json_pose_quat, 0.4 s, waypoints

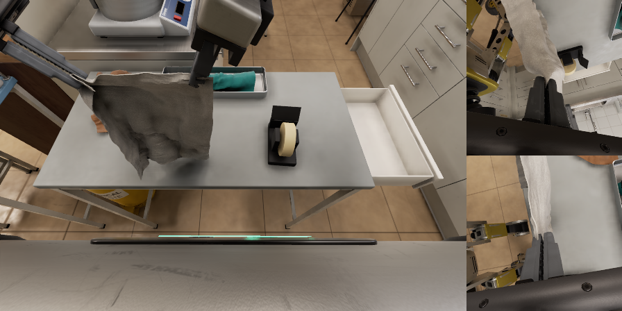R 325 49 1069, 0 42 -91, 100 0 0, 2. L 325 220 1067, -6 -63 -77, 83 -46 31, 3. Base. Head 0 62. Camera 104 0 1253, 47 0 -88, 0 -100 0
{"right": {"position": [0.325, 0.049, 1.069], "rotation": [0.152, -0.690, -0.691, -0.155], "gripper": 0.002}, "left": {"position": [0.325, 0.220, 1.067], "rotation": [0.282, 0.833, 0.439, -0.184], "gripper": 0.003}, "base": [0.000, 0.000, 0.000], "head": [0.002, 1.083]}

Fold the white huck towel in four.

{"right": {"position": [0.327, 0.049, 1.069], "rotation": [0.152, -0.689, -0.691, -0.154], "gripper": 0.000}, "left": {"position": [0.328, 0.219, 1.068], "rotation": [0.263, 0.903, 0.315, -0.129], "gripper": 0.004}, "head": [0.005, 1.081]}
